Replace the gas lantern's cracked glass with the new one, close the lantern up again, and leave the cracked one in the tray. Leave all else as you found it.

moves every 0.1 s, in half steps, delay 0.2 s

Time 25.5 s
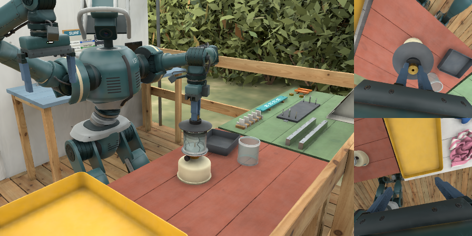C521 R415554446500600500433501425110e355528480 L514599505500600500525500597023e531555578

L499500498500396500500e497488500
L499500498500398500500
L499500498498398501500
L499500498498398501500e498490501
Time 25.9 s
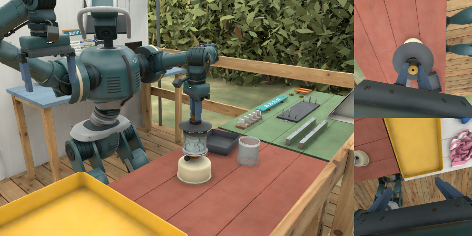C521 R415554447500600500433500425110e355528480 L514599505500600500441500580023e531552578

L499500498500396500500
L499500498500396500500
L499500498498396501500e497486503
L499500498498398501500
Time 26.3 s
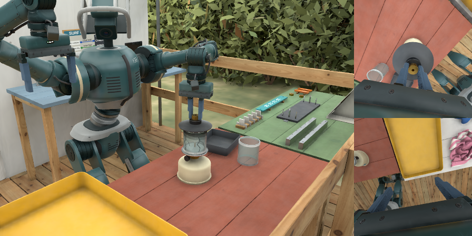C521 R415554447500600500433500425110e355528480 L514599505500600500403500525023e530550579

L499500498500398503500
L499500498500398503500e496486501
L499500498498396501500
L499500498500396500500
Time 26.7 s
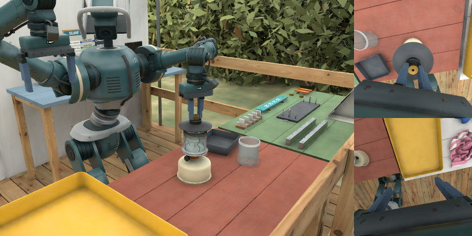C521 R415554447500600500433500425110e355528480 L514599506500600500420500441024e529547579

L500500500500398500500e496486501
L500500500498398501500
L500500500498396501500
L500500500500396500500e491482502
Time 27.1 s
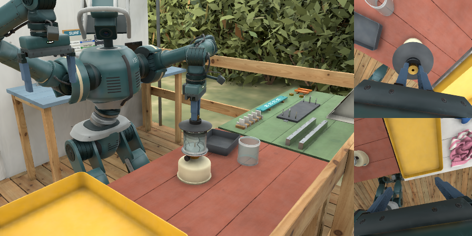C521 R415554447500600500433500425110e355528480 L514599505500600500476500403023e529545579

L500500500500398500500
L500500500498406501500
L500500500498424501500e494486500
L500500500500448500500
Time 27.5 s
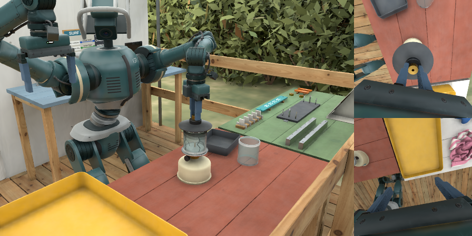C521 R415554446500600500433501425110e355528480 L514599505500600500552500414023e527541580

L500500500500476500500
hold
hold
L500500500500518500510
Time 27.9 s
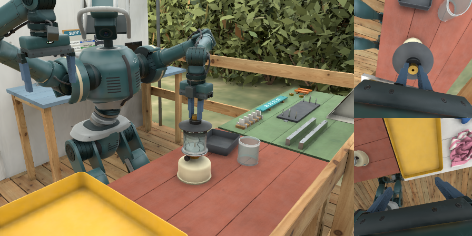C521 R415554446500600500433500425110e355528480 L514599505500600500581500442023e526539580

L500500500500540500500
L500500500500568500500
L500498500500592500500e504510499
L500500500500602500500
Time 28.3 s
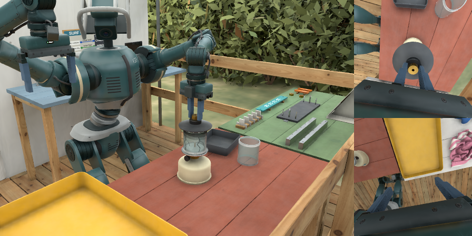C521 R415554446500600500433500425110e355528480 L514599505500600500572500431033e527540580

L500500500499604498500
L500500500500604500500
L500500500502604499500e503512497
L500500500500604497500
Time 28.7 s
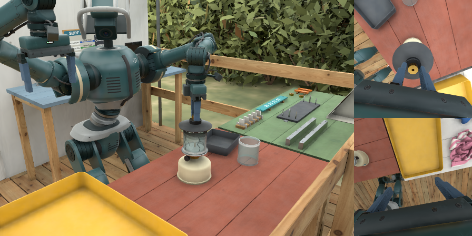C521 R415554446500600500433501425110e355528480 L514598505500600500506500400033e528544580

L500500500500604500500
L500500500500604500500e504512499
L500500500500604500500
L500500500500604500500
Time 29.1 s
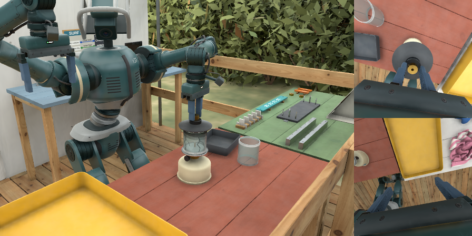C521 R415554446500600500433501425110e355528480 L514598505500600500433500426033e529547579

L502500499500604500500e502508499
L500502500499604498500
L498500501499604498500
L500500500502604499500e502510499
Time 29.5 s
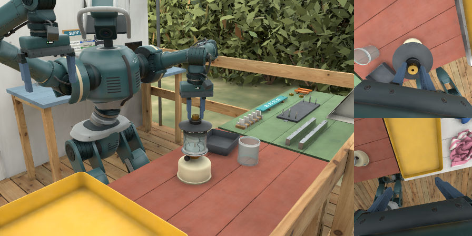C521 R415554446500600500433500425110e355528480 L514598505499600500400499496033e530550579

L502500499502604499500
L500500500500604500500
L498500501500604500500e502508499
L500500500499604498500
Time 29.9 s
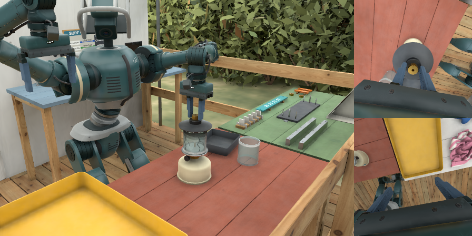C521 R415554446500600500433500425110e355528480 L514598505500600500435500576033e531553578

L500500500499604498500
L500502500500604500500e500506497
L500500500500604500500
L500498500500604500500
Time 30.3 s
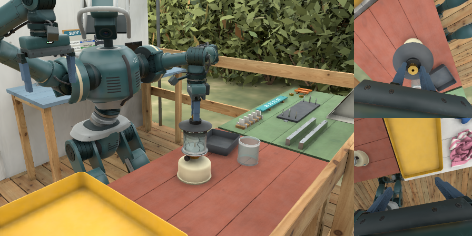C521 R415554446500600500433501425110e355528480 L514598505500600500498500600033e531555578

L500500500500600500500e501506502
L500502500499586498500
L500500500499566498500
L500500500500538500500
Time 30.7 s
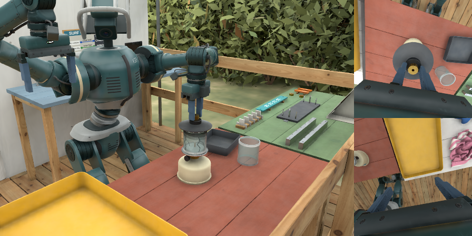C521 R415554446500600500433501425110e355528480 L514598505500600500570500572033e531556578

hold
hold
hold
L500500500500500500486
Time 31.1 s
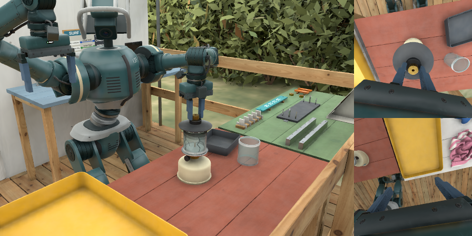C521 R415554446500600500433500425110e355528480 L514598505500600500589500546033e531557578

hold
hold
hold
hold
L500500500500500500494
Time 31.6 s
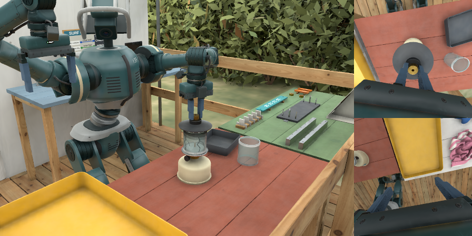C521 R415554446500600500433500425110e355528480 L514598505500600500589500546025e531557578

L500500500500486500500
L500500500500464500500
L500500500500438500500e498490501
L500500500500414500500
L500500500500402500500
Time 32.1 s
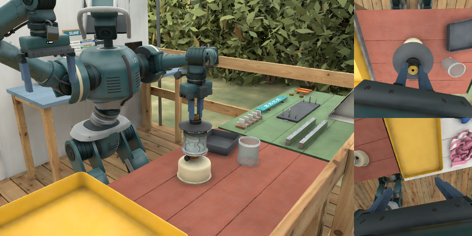C521 R415554446500600500433500425110e355528480 L514598505500600500578500562025e531557578

L500500500500398500500e498490501
L500500500501398502500
L500500500501398502500
L500500500500398500500e498490501
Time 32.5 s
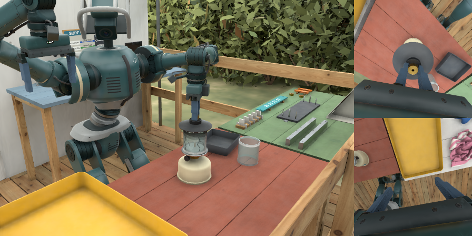C521 R415554446500600500433500425110e355528480 L514598505500600500506500600025e531554578

L500500500500396500500
L500500500500396500500
L500500500500398500500e497486503
L500500500498398501500
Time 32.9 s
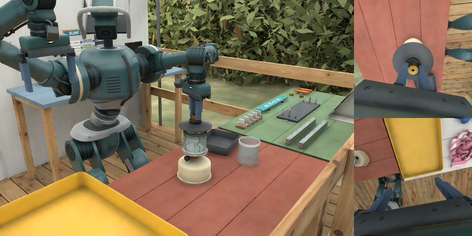C521 R415554446500600500433500425110e355528480 L514598505500600500441500580025e531553578

L500500500498396501500
L500500500501396502500
L500500500501396502500e496486501
L500500500500398500500
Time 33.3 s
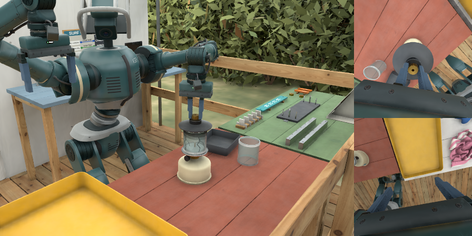C521 R415554446500600500433501425110e355528480 L514598505500600500401500515025e531551579

L500500500500398500500
L500500500498398501500e497486503
L500498500498396501500
L500498500498396501500
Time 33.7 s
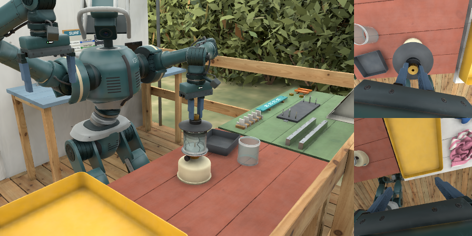C521 R415554446500600500433500425110e355528480 L514598505500600500420500441025e530548579

L500498500500398500500e494484502
L499498498500398500500
L499498498498398501500
L500498500498396501500e494482502
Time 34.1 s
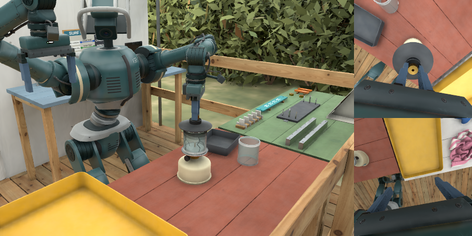C521 R415554446500600500433500425110e355528480 L514598505501600500485500401025e529545579

L500498500498396501500
L500498500500406500500
L499498498500424500500
L499498498498450501500e494488500
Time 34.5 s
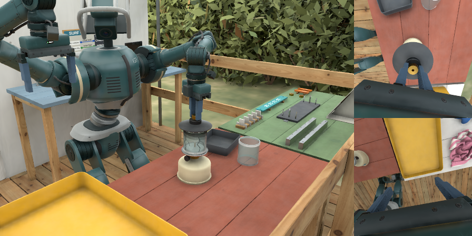C521 R415554446500600500433500425110e355528480 L514598505500600500566500425025e527541580

L500498500500478500500
hold
hold
L500498500500518500510
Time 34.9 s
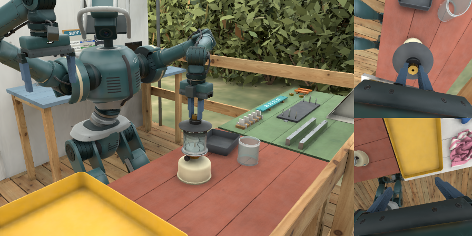C521 R415554446500600500433500425110e355528480 L514598505500600500581500442025e526539580

L500498500500540500509
L500500500500568500500
L500502500500592500500e507514499
L500502500500602500500
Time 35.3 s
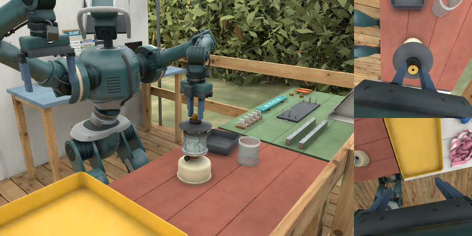C521 R415554446500600500433501425110e355528480 L514598505500600500567500426034e527540580

L500500500500602500500
L500500500500604500500e504512499
L500500500499604498500
L500500500499604498500
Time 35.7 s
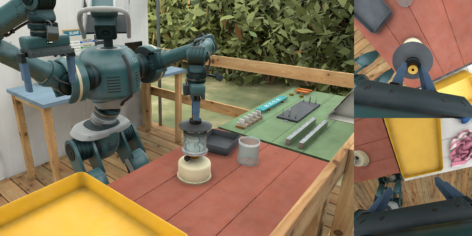C521 R415554446500600500433500425110e355528480 L514598505500600500496500400034e529544579

L500500500502604499500
L502500499502604499500e500510497
L500500500500604500500
L500500500500604500500
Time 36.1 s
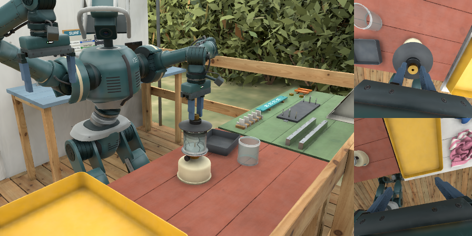C521 R415554446500600500433500425110e355528480 L514598505500600500426500433034e530547579

L500500500500604500500e503508500
L500500500500604500500
L500500500499604498500
L500500500499604498500e503510500
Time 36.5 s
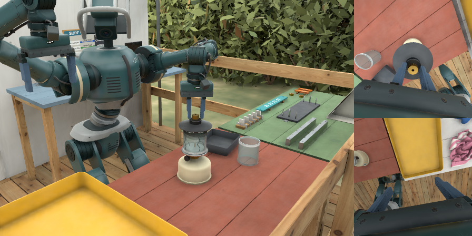C521 R415554446500600500433500425110e355528480 L514598505500600500400500507034e530550579

L500500500500604500500
L500500500502602499500
L500502500502604499500e500508497
L500500500499604498500
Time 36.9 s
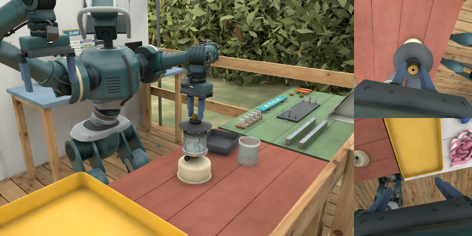C521 R415554446500600500433501425110e355528480 L514598505500600500435500576034e531552578

L500500500499604498500
L500500500500604500500e500502500
L500500500500604500500
L500500500500604500500
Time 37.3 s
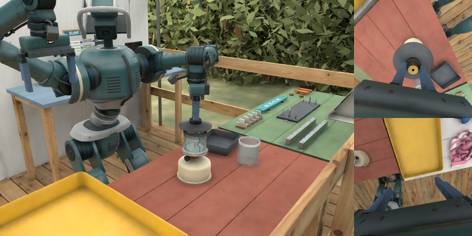C521 R415554446500600500433500425110e355528480 L514598505500600500509500600034e531554578

L500500500500600500500
L500500500500586500500e500502500
L500500500500566500500
L500500500499536498500
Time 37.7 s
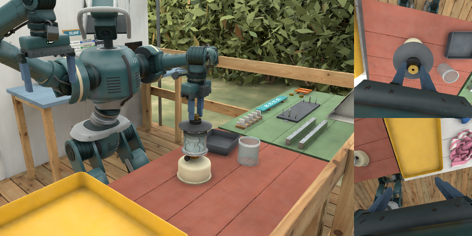C521 R415554446500600500433501425110e355528480 L514598505500600500575500566034e531556577

L500500500500512500500
hold
hold
L500500500500500500485
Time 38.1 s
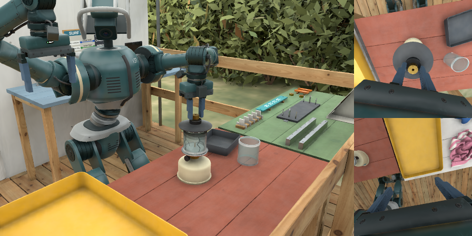C521 R415554446500600500433500425110e355528480 L514598505500600500589500546034e531556577

hold
hold
hold
L500500500500496500500
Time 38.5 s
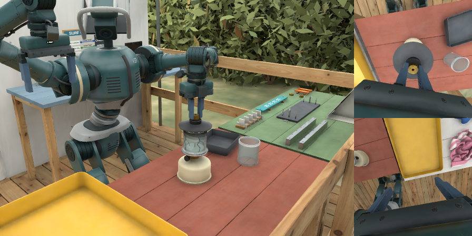C521 R415554446500600500433500425110e355528480 L514598505500600500589500546024e531556577

L500500500500476500500
L500500500500450500500
L500500500500424500500
L500500500500406500500e500490503
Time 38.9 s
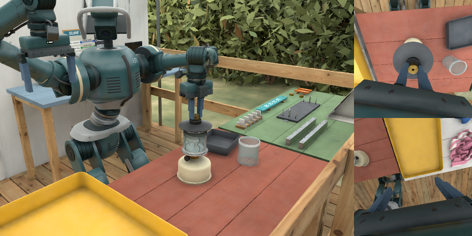C521 R415554446500600500433500425110e355528480 L514598505500600500578500562023e531556577

L500500500500400500500
L499500498500398500500
L499500498500398500500e497490500
L499500498500398500500
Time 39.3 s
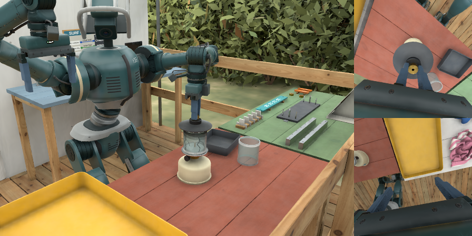C521 R415554447500600500433500425110e355527480 L514598505500600500525500597023e531555578

L499500498500396500500
L499500498498396501500e500492503
L499500498498398501500
L499500498500398500500e497488503
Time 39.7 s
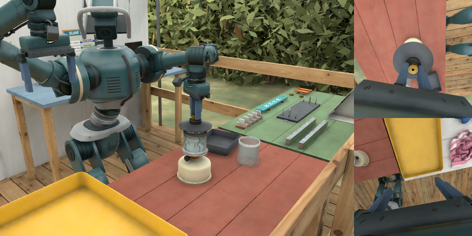C521 R415554447500600500433500425110e355528480 L514598505500600500449500586023e531553578

L499500498500398500500
L499500498498396501500e498488504
L499500498498396501500
L500500497500398503500
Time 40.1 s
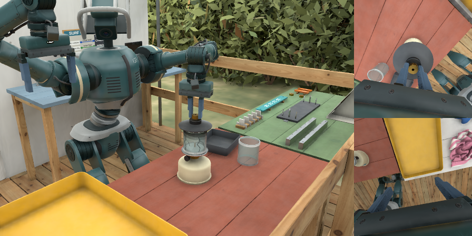C521 R415554447500600500433500425110e355528480 L514598506500600500401500515023e530550579

L500500497500398503500e496486501
L500500497500398500500
L500500497500396500500
L502500499498396501500
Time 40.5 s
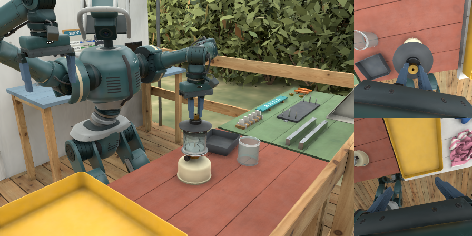C521 R415554447500600500433500425110e355528480 L514598505500600500414500449023e530548579

L502500499498396501500e497486503
L502500499500398500500
L502500499500396500500e494482502
L502500499500396500500
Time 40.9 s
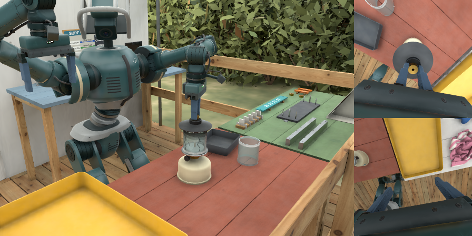C521 R415554447500600500433500425110e355528480 L514598505500600500476500403023e529546579

L502500499500398500500
L502500499500400500500e491482502
L502500499500414500500
L500500500500434500500
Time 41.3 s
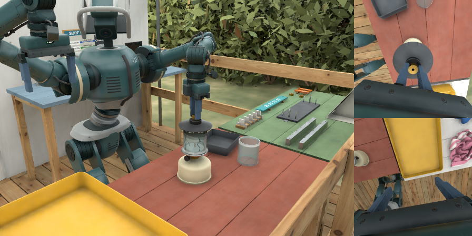C521 R415554446500600500433500425110e355528480 L514598505500600500559500420023e527541579

L500498500500464500500
L500496500500488500500
hold
hold
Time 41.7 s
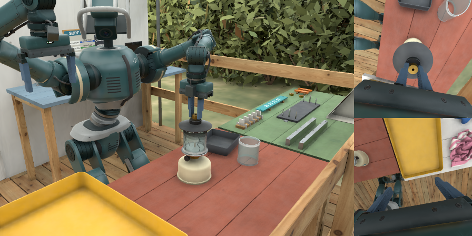C521 R415554446500600500433501425110e355528480 L514597505500600501581500442023e526540579

hold
L500486500
L500474503
L499472517500506500500
L496478535500510500500
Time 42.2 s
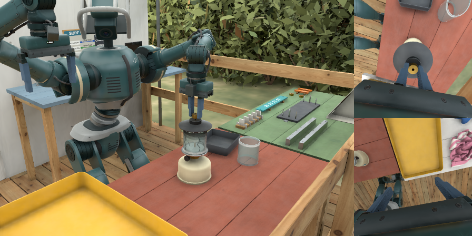C521 R415554446500600500433500425110e355528480 L514595505500600500581500442023e526539580

L491486563498514501500
L488500590498520501500e531486581
L488520598500522500500
L489538594503522500500
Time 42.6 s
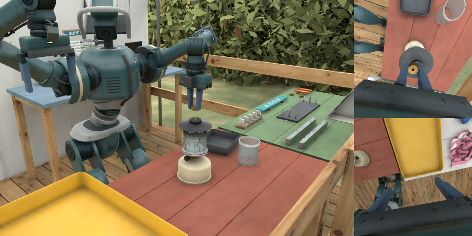C521 R415554446500600501433501425110e355528480 L513591513500600500577500436023e529537587

L491556584503524500500
L491570574501524502500
L491582563501524502500
L495590552500522500500e518538530
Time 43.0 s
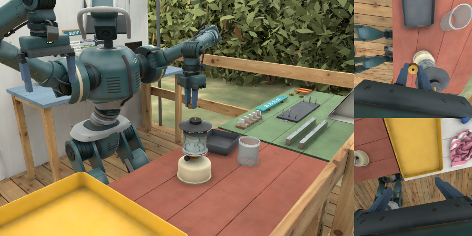C521 R415554446500600501433501425110e355528480 L511599533500600499565499424023e536538605

L496596541500522500500e516538521
L496598532500522500500e514540509
L495600525500524500500
L497600518500524500500
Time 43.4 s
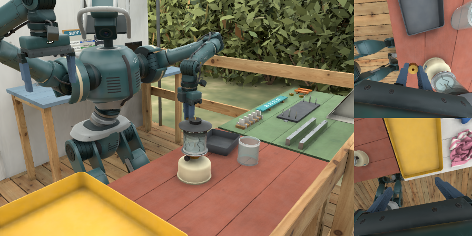C521 R415554446500600500433501425110e355528480 L510619545500600499550499414023e541547613

L499600511500522500500
L501596507500520500500
L501580504500516500500
L498560501500510500500e501528483
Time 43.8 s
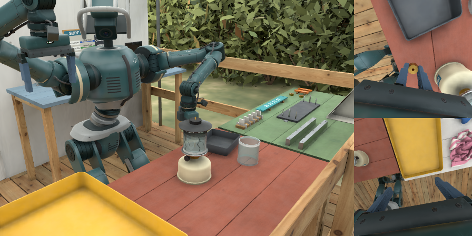C521 R415554446500600500433500425110e355528480 L509641550500600500534500406023e543558611

L500542500e498516483
L500526500
L500512500
hold
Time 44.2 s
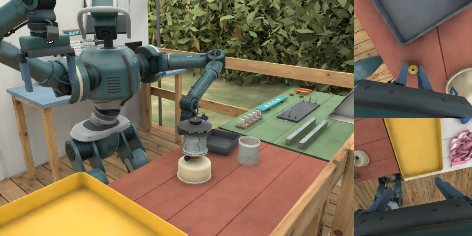C521 R415554446500600500433501425110e355528480 L509656550499600500526500403023e544566607

hold
hold
L501502502500500500539
L500498500
L500478500
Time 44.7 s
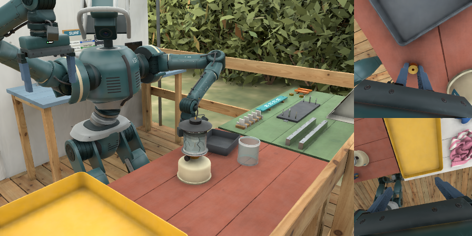C521 R415554446500600500433500425110e355528480 L509657550499600500526500403023e544566607

L500454500
L500426497
L500404494
L499396490e492444515
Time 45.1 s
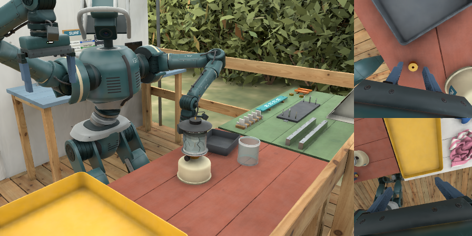C521 R415554446500600500433501425110e355528480 L509652550500600500526500403056e544564609

L501396486e489444509
L503396479e487450503
L503398473e486454496
L502400466e484456488
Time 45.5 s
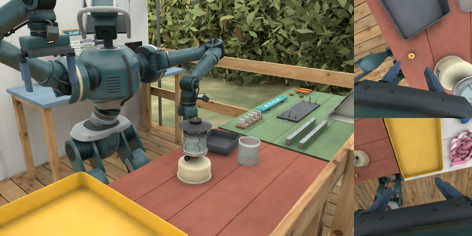C521 R415554446500600500433500425110e355527480 L509630548500600500526500403062e542552612

L504404456e483460478
L506408447e481462466
L507414438
L508426427
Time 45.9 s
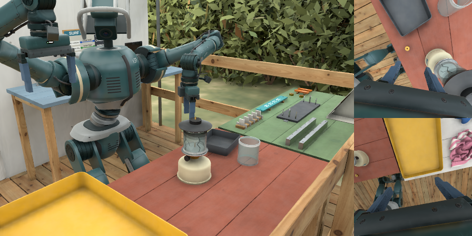C521 R415554446500600500433500425110e355528480 L510607541500600500526500403062e539543610

L510440417
L512456407
L512474404
L511500416499500498500
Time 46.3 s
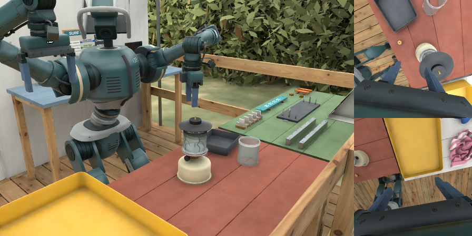C521 R415554446500600500433500425110e355528480 L512591525499600500526501403062e533536597

L509520434
L507530465
L504530489e499508493
L502520499
